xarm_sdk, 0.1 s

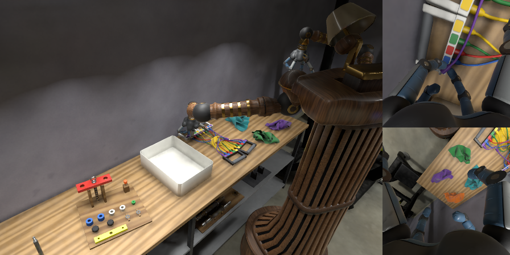R 570 -152 526, 0 0 -100, 88 47 0, 163, tips 0 -148 155, 79 1 179, 0 35 132, -80 0 179. L 657 588 46, 21 -1 -98, 3 -100 2, 163, tips 0 149 155, 12 1 176, 0 -34 132, -17 0 179. Base. Camera -903 1095 1170, 80 -26 -54, -28 -96 5
right.set_servo_cartesian([569.9, -151.7, 526.3, 179.8, 0.1, 118.0])
right.set_gripper_position(709)
right.move_thumb(0.0, -148.0, 154.8)
right.move_index(79.4, 0.6, 179.4)
right.move_middle(0.2, 34.5, 131.9)
right.move_ring(-80.1, -0.1, 179.0)
left.set_servo_cartesian([657.1, 587.7, 45.6, 179.0, -11.9, 1.7])
left.set_gripper_position(710)
left.move_thumb(0.0, 148.5, 154.7)
left.move_index(11.8, 0.5, 176.5)
left.move_middle(0.1, -34.2, 132.2)
left.move_ring(-16.8, -0.3, 178.5)
base.move(0.0, 0.0, 0.0)

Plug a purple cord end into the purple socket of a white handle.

right.set_servo_cartesian([569.8, -151.7, 526.3, 179.8, 0.1, 118.0])
right.set_gripper_position(708)
right.move_index(80.1, 1.4, 179.3)
right.move_middle(0.2, 34.7, 132.1)
right.move_ring(-79.7, -0.1, 179.0)
left.set_servo_cartesian([655.0, 586.6, 46.2, 179.0, -11.8, -0.8])
left.move_thumb(0.0, 148.4, 154.9)
left.move_index(-4.0, 0.4, 166.6)
left.move_middle(0.1, -33.7, 132.7)
left.move_ring(-0.1, -0.2, 168.8)
